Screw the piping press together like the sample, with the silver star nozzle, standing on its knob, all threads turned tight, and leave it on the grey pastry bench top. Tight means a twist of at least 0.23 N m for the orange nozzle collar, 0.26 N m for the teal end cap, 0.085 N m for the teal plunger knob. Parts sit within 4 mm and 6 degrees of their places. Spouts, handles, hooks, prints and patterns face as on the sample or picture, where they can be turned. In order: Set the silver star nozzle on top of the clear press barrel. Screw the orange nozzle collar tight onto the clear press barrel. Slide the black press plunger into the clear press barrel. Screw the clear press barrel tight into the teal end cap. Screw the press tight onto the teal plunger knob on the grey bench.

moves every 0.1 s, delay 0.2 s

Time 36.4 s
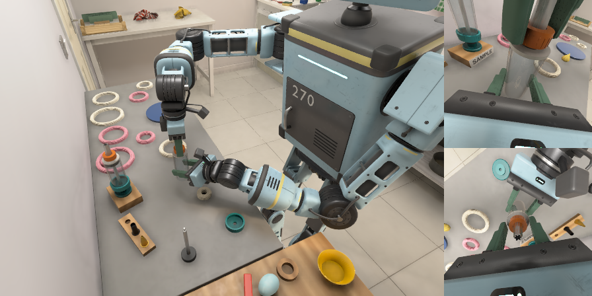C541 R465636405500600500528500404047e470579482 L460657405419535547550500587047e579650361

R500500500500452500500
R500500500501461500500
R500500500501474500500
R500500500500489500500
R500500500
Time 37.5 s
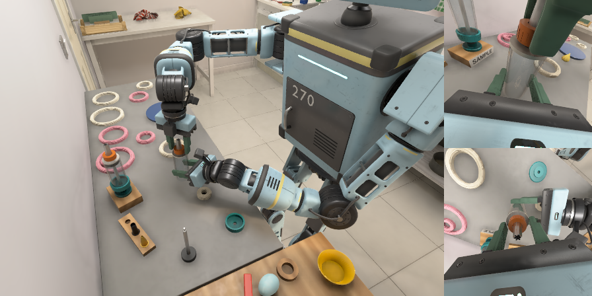C541 R465637405500600500593500462047e470579482 L460657405419535547550500587047e579650361

hold
R500500500500507500500
R500500500500518500500
R500500500500531500500e500497500
R500500500500543500500
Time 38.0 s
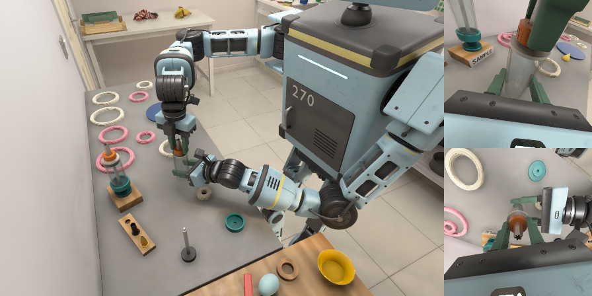C541 R465637405500600500590500456035e470579482 L460657405419535547550500587047e579650360

R500500500500550500500
R500500500500552500500
R500500500500552500500
R500500501500553500500
R500500501500553500500
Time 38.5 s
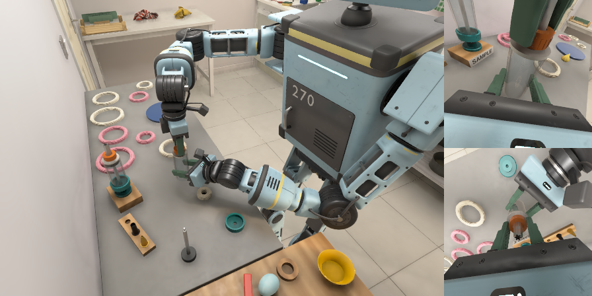C541 R465637405500600500527500404035e470579482 L460657405419535547550500587047e579650360

R500500500500553500500
R500500500501552500500e500498498
R501500500501552499500
R501500501500553499500
R501500501500553499500
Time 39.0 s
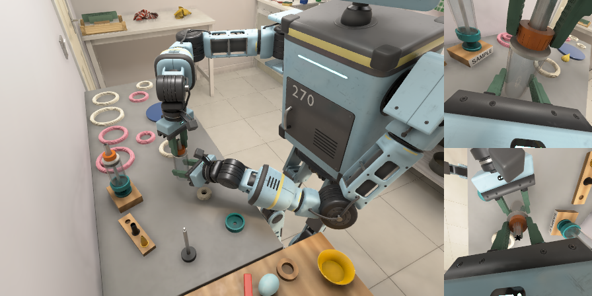C541 R465637405500600500435500424035e470580482 L460657405419535547550499587047e579650361

R500500501501552499500
R501500500501552499500
R501500500500553499500e500499499
R501500500500553499500
R501500501500552499500
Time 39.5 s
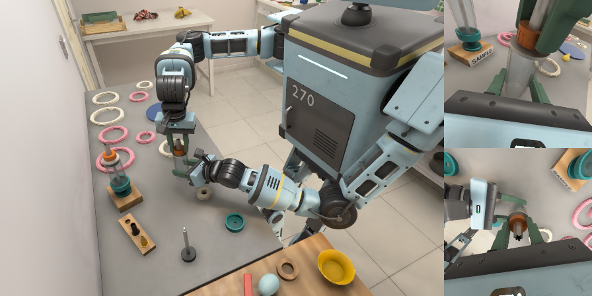C541 R465637405500600500401500511035e470581482 L460657405419535547550500587047e579650361

R501500501500552499500
R501500500499553499500
R501500500499553499500
R501500500499552499500e500499500
R500500500500552499500
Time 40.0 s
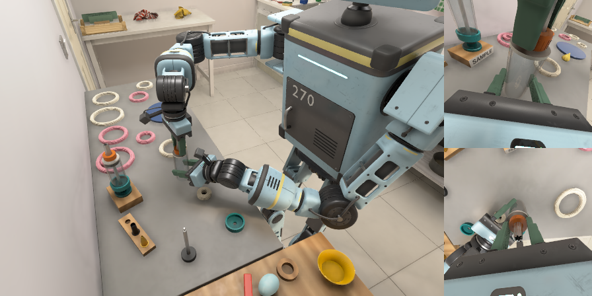C541 R465637405500600500454500589035e470581482 L460657405419535547550501587047e579650360

R500500500500553500500
R501500500500553500500
R501500500500552500500
R500500500500553500500
R499500500500550500500
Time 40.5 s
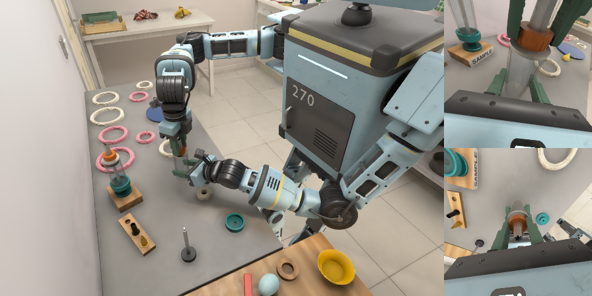C541 R465637405500600500547500588035e470582482 L461657405419534547551500586047e579650360

R499500500500540500500 L499500499500497500500
R500500500500526500500e500498500 L500500500
R500500500500514500500 L500500499500496500500
hold
L499500500
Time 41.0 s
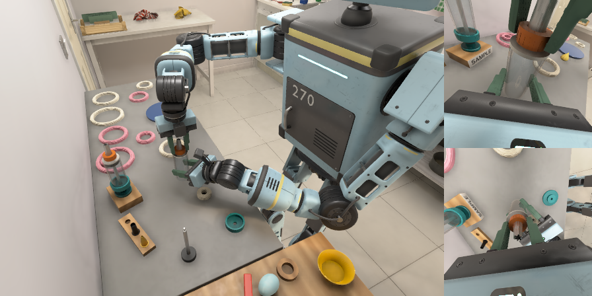C541 R465637405500600500591500541035e470582482 L461657405419535548551500586047e578649359

hold
R500500500500502500527
hold
hold
hold
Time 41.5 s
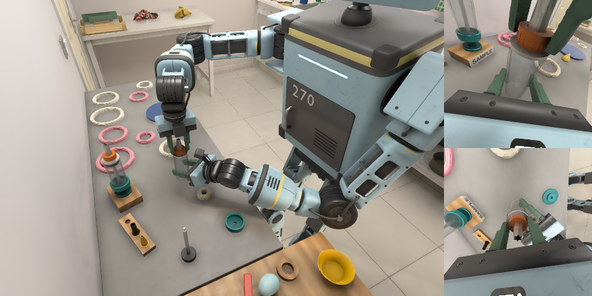C541 R465637405500600500592500539046e470582482 L460657405418535546549500587047e579650361

L501500500500501500500
hold
R500503500 L500500500500501500500
R500509500500499500500
R500514500500497500500
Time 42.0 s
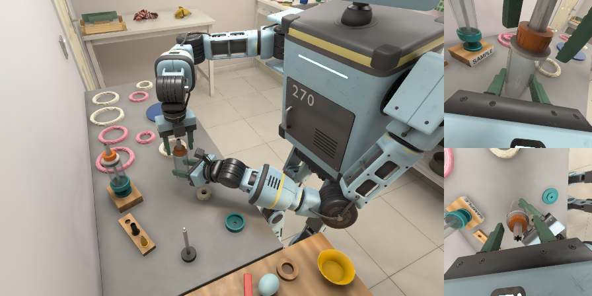C541 R465637405500600500592499538062e470582482 L460657405418535546549500587047e579650361

R500515500500497500500
R500511500
hold
R500501500
hold
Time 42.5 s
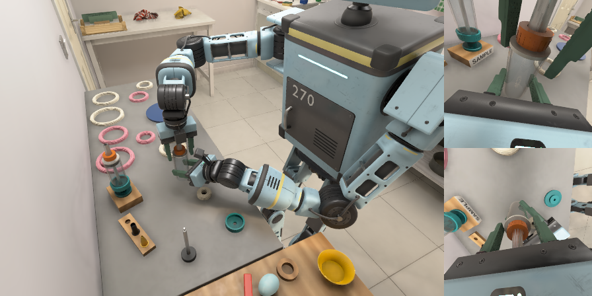C541 R465644405501600500591499541062e471585482 L460657405419535547550500587047e579650361

hold
R500500500500499500479
hold
R500500500500500500500
hold
hold
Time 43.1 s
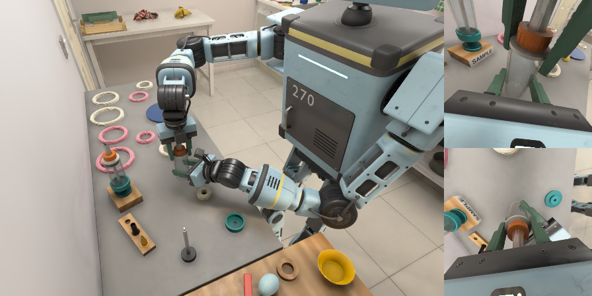C541 R465644405500600500591500542048e471585482 L460657406419535547550500587047e579650361

L500500499500500500500
R500500500500500500504
hold
hold
hold
hold
L500500500500500500525
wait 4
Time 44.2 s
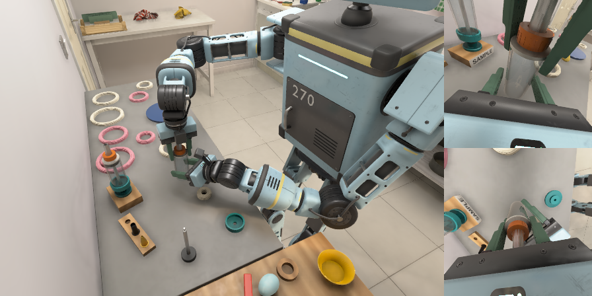C541 R465644405500600500591500541048e471585482 L460657405419535547550500587066e579650361

hold
R500496500 L503499498
R501490500 L508498495
R501480500 L518496489
R500469500 L529494483
R500468500 L529485480500499497500
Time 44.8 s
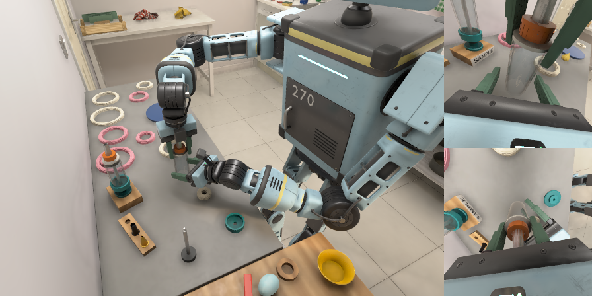C541 R465641405500600500591500541048e470585482 L463656404419535547550500587072e580650360

R501476500 L519470480499496493500
R500486500 L509457481498493489500
L503451482498491487500
L501452478497490485500
R500500500 L502458470497490485500
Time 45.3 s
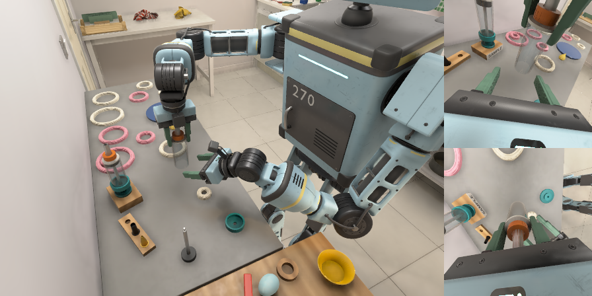C541 R465629405500600500591500541048e470579482 L474642394420545540543496590072e586652355

L503467461497489485500
L504479453497489485500e475474473
L504490447496489486500e485473461
L504498443496489487500e494472454
L505502442496489488500e500472455
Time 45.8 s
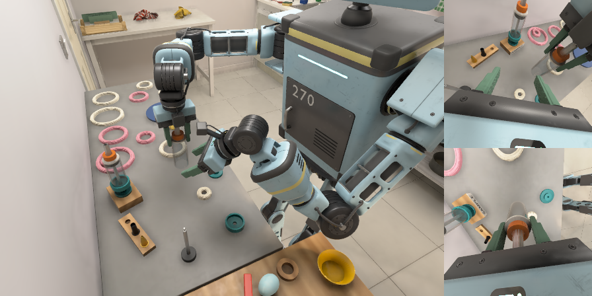C541 R465629405500600500591500541048e470579482 L476624374430567522523492597072e570640348

L505507442496489488500e504473459
L505513446496489488500e507475464
L505521453496489489500e508484475
L504524465496491491500
L503520479497494494500
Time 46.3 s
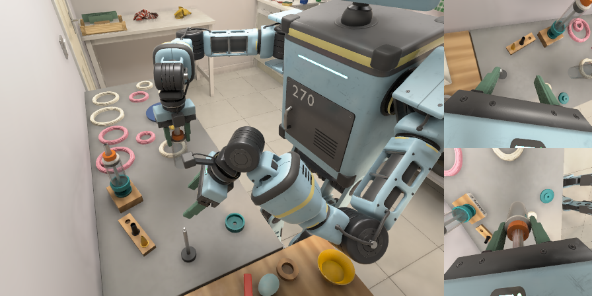C541 R465628405500600500591500541048e470579482 L478627344444583503500496600072e570626325

L501510489
L501505496499499499500
hold
hold
hold
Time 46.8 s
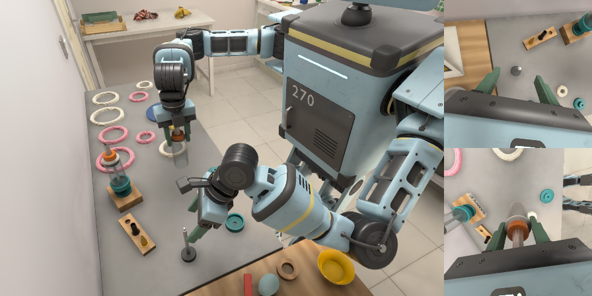C541 R465629405500600500591500541048e470579482 L480635335450587496492500600072e572625322

hold
hold
L500500501
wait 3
L496505501500500500463
L493510502
L490516502
L488520500
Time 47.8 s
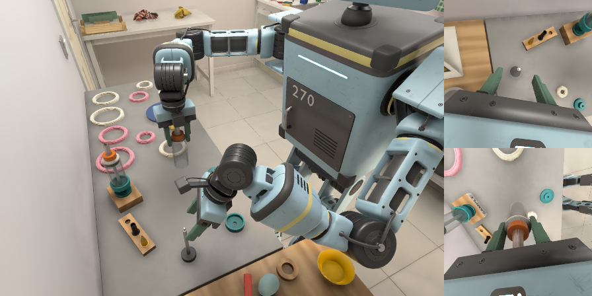C541 R465629405500600500591500541048e470579482 L479636336450587496493500600055e572625322

L490517499
L494511499
L497505500
hold
hold
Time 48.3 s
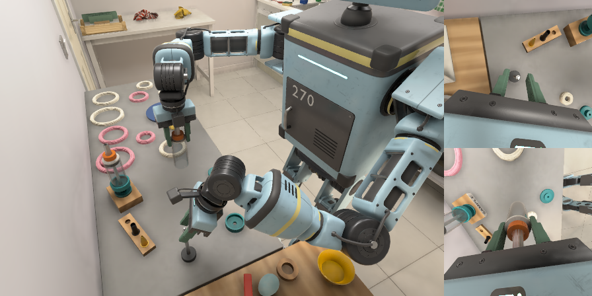C541 R465629405500600500591500541048e470579482 L474644336450587496493500600035e571626324

L500500500
L500500500500499500465
hold
hold
hold
hold
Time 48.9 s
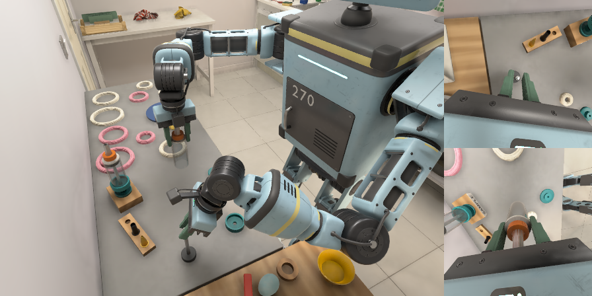C541 R465629405500600500591500541048e470579482 L474644336450587496492500600011e571626325

hold
R500500500500499500500 L500499500
R500500500500491500500 L500493500
R500500500500482500500 L500487500501500501500
R500499500500472500500 L500483498503500502500
R500499500500465500500 L500484497505499503500
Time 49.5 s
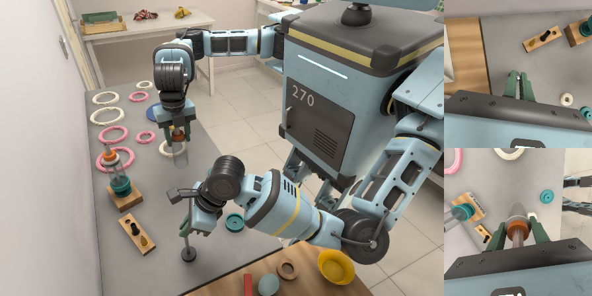C541 R465629405500600500589500546048e470579482 L474643336450587496492500600008e570626325

R500500500500468500500 L499487497509497505500
R500500500500476500500 L499492499513496507500
R500500499498486499500e500497503 L499495500516496508500
R501499498495493499500 L499495501517496508500
R501499496491495498500 L499495500517496508500
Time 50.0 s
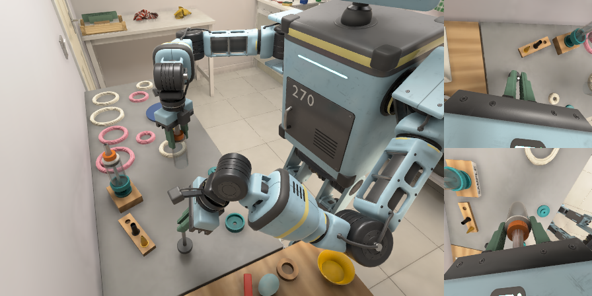C541 R465629405500600500553500585048e470579482 L473636335444582505489486598008e572626323

R501501495488494497500 L499496500517497507500e510514507
R501501494485493497500 L499495500517497506500
R501500493484492498500 L499495500518497506500
R501499493483492498500 L499495500518498506500
R502499493483492498500 L499495499518498505500
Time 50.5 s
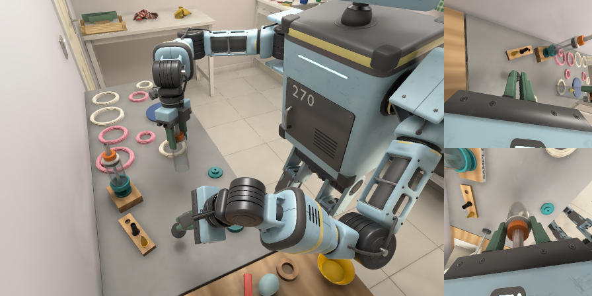C541 R465629403505598482542514590048e470581489 L473633335432569526487454588008e578633326

R501499494482492499500 L499495499518499504500
R501499494482492499500 L500495499518499504500
R501499494482492499500 L500495499518499504500
R501498494483493500500 L501495499518500504500
R501498494482494501500 L500495499519501503500
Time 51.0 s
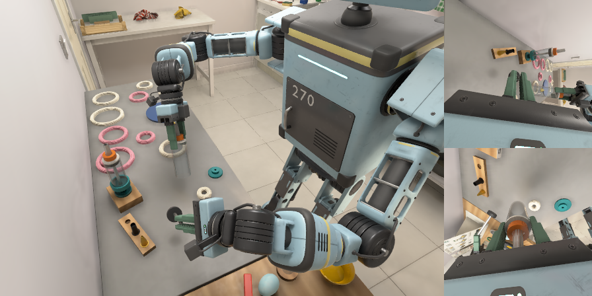C541 R466628399513587453529542586048e473588501 L473630334425550544490426567008e580637329

R501498494482494501500 L500494499519502502500
R501498494482494501500 L501494499518502502500e495503509
R500498494482494502500 L501494498518502502500
R500498495482494503500 L501494498519503502500
R501497495482495503500 L501494498518504501500
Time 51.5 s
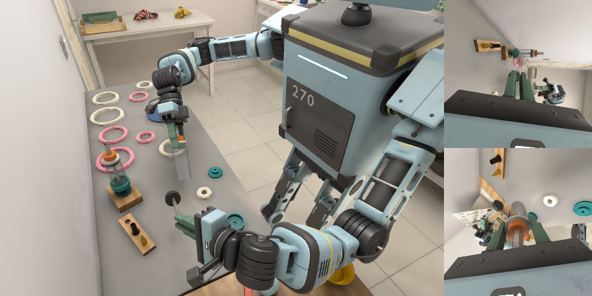C541 R466627396520568429519568571048e477596509 L473627334424528559496408538008e580640333

R501497495482496502500 L501494498517504501500
R501497495481496503500 L501495498515504501500
R501497495481496503500 L501496499511503501500
R501496495481497504500 L500497500507502500500
R501496496481498504500 L500499500
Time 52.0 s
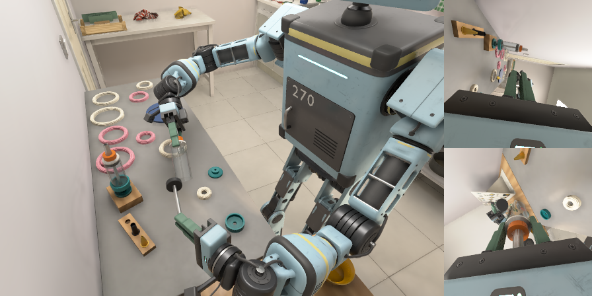C541 R466626393524541412510589545048e482606513 L474624333428504569500400506008e577639336

R500497496482498504500 L500500500501500500500
R500497496483498504500
R501497496484499503500
R501497498488499502500
R500498499493500502500
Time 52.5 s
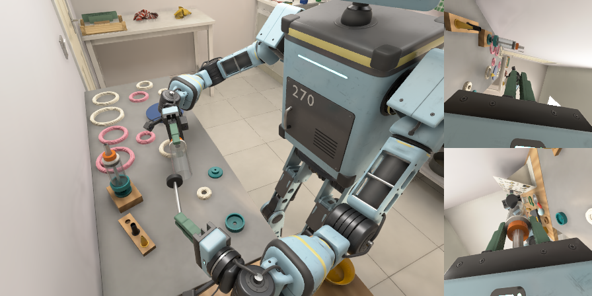C541 R466624391526511404503599513048e489621511 L474624333429500571500400500008e576639336

R500499499497500501500
R500500500499500500500
hold
hold
L505498501
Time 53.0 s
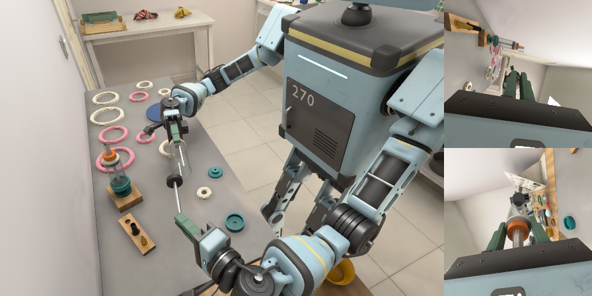C541 R466623390526500403500600500048e492627509 L474624333429500571500400500008e576639336

L509496502
L513494503
L514493505500501500500
L508496507
L501498509
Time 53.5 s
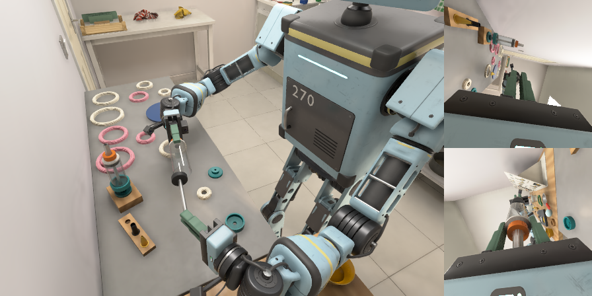C541 R466623390526500403500600500048e492627509 L478622334429500571500400500008e579641336

L498500509e498503508
R500500500 L498500508
L498500507
L498499507
hold
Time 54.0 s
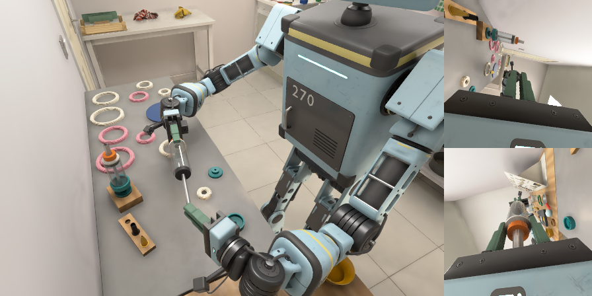C541 R466623391526500403500600500048e492627509 L478621338430500571500400500008e580643339

hold
hold
L498500507
L497500513
L495499521
L494499526
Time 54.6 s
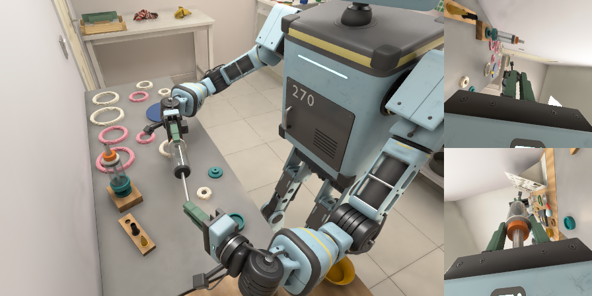C541 R466623391526500403500600500048e493627509 L478621339430501571500400501008e580643339

L493499529
L493499530
L493499530
L493500529e495504518
L494499525
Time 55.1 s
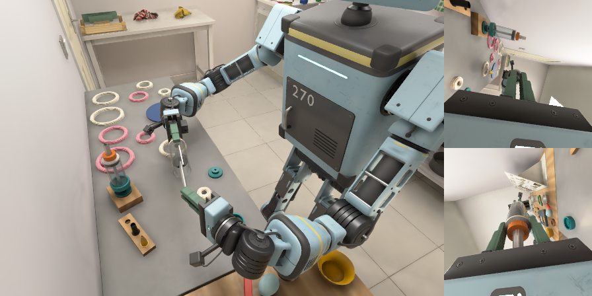C541 R466623391526500403500600500048e493627510 L475621351429501571500400501008e579646345

L495499518
L498499511
hold
hold
L499499503
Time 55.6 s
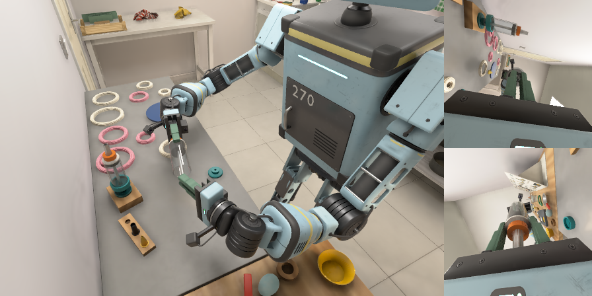C541 R466623391526500403500600500048e493627509 L472621360430501571500400501008e578647350

hold
L498499507
L498499512
L497499514
L497499514
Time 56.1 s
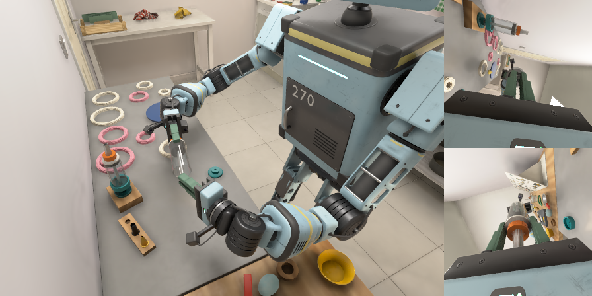C541 R466623391526500403500600500048e493627509 L472621361430501571500400501008e578647351

L498499510
hold
L499499504
L500499502
L500499500
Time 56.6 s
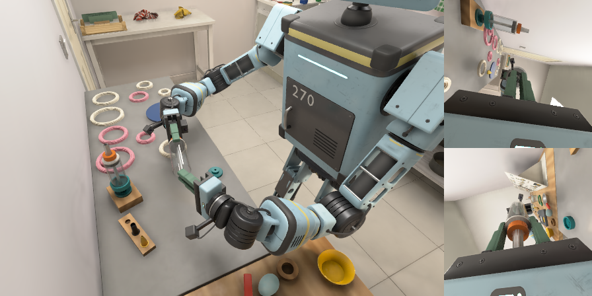C541 R466623391526500403500600500048e493627510 L471621364429501571500400501008e578647353

L501499499
hold
hold
hold
Le502499495
Le507497481
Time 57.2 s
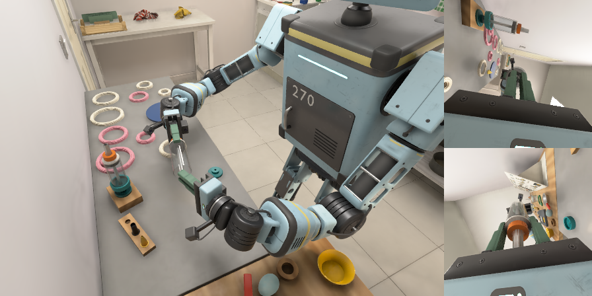C541 R466623391526500403500600500048e493627509 L472621364430501571500400501008e578647352

Le510495470
L500500501e510492467
Le509489467
Le508487469
Le506486470
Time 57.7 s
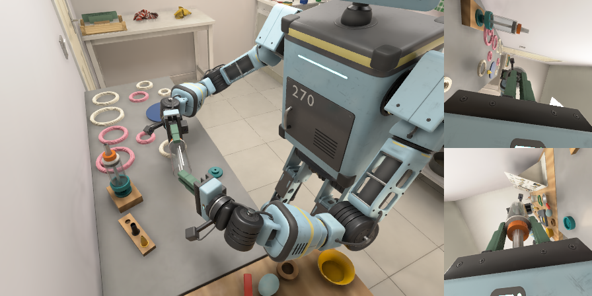C541 R466623391526500403500600500048e493627509 L471621364429500571500400500008e582645341

Le505484472
Le504482473
L501499502e502481475
Le501483479
L500500501
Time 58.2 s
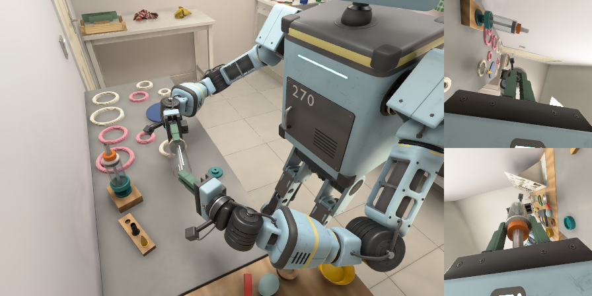C541 R466623391526500403500600500048e493627509 L471621364429500571500400500008e585637325

hold
hold
hold
L500500501500501500540
L500500501500501500540
L500500501499500500540
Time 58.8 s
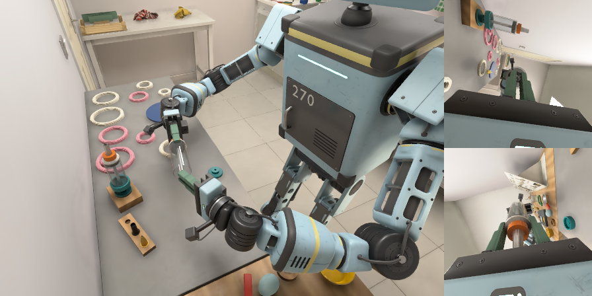C541 R466623391526500403500600500048e493627509 L471621364430500571500400500008e586633320

L500500500499500500540
L500500500500500500540
hold
hold
hold
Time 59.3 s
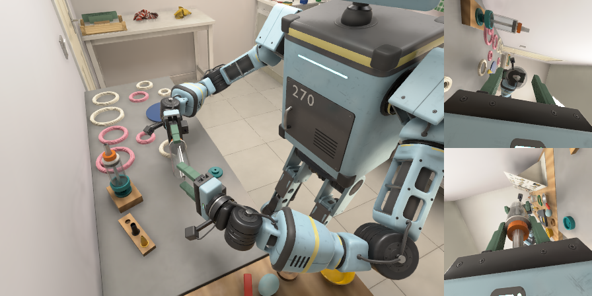C541 R467624390526500403500600500048e492627509 L471621364430501571500400501069e586633320

hold
R499499502501500502500
R496498504503500504500
R493497506507500507500
R492496508510499510500
R490495511511498512500
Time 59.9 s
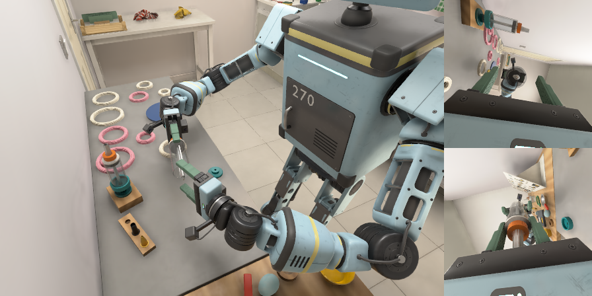C541 R466623391526503403497600502048e492625510 L471621364430501571500400500080e586633320

R489495513512498512500 L501499499
R488495513513498513500 L502494496
R487495513513498513500 L503489491
R487495513513497512500 L508484483499501501500
R488495513513496512500 L511484476498501501500
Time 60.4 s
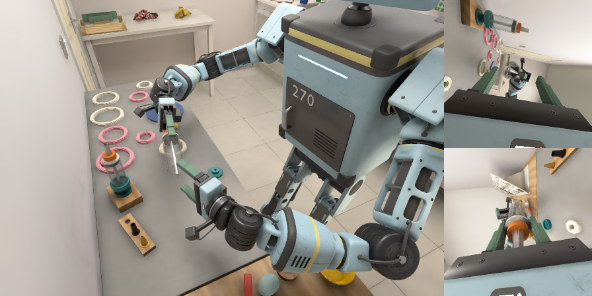C541 R460621397525529408476594523048e485612514 L472620363430501571500400500080e586632319

R488494513513496512500 L501490473495499502500
R488494514513495512500 L488498474490498504500
R487494514513495512500 L478502479486498506500
R487494514513494511500 L475501482484498507500
R487494514513494510500 L485502487483498507500
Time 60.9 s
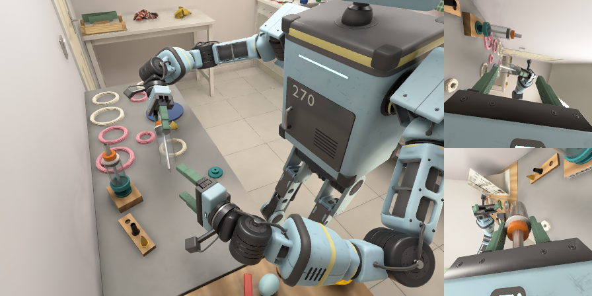C541 R454618404522556420453578541048e480600514 L473615351429504570503400509080e587627314

R488494514513494510500 L500502491483498507500
R488493514513493511500 L517502495483498506500
R488492515514492510500 L529501499484499506500
R488492515514492509500 L536503502484500506500
R488493515514492509500 L537506504483500506500
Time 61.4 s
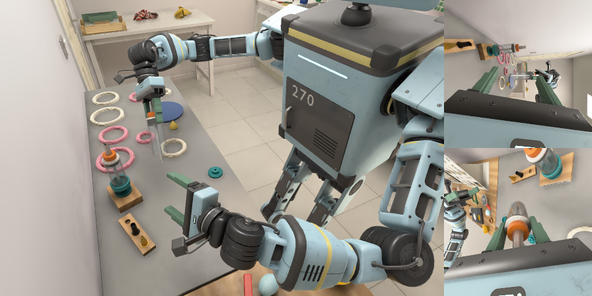C541 R447615412517577439434555551048e476592509 L469615345426516565514409539080e585622311

R487493515514492509500 L535509504483501506500
R487493515514492508500 L533514505483501505500
R488492515514492507500 L530518505483501505500
R488492515514491507500 L528522506483502505500
R487492515515491507500 L526528507483503504500
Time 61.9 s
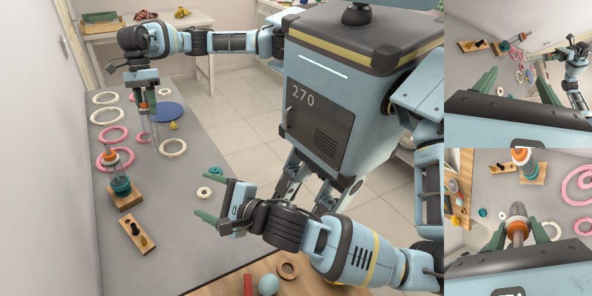C541 R440612420510593464419529550048e473584503 L488620347423528558523428565080e604620303

R487492515515491506500 L523531506483503504500
R488491514514492505500 L522533507483503504500e519498498
R490492512512493504500e499483491 L522534507483503504500
R493495509508495503500e500484495 L522534507483503503500
R496496506505497501500e500488497 L522534507483504503500
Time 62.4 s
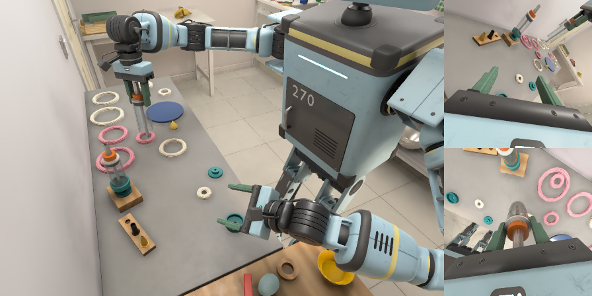C541 R433607428503600491409506541048e471576495 L501635351423539550531455584080e617619301

R498499503503499500500 L522534507483504503500
L521534506483504503500
L519530505484504502500
L518526505486504501500
R500499500 L513519504490503501500
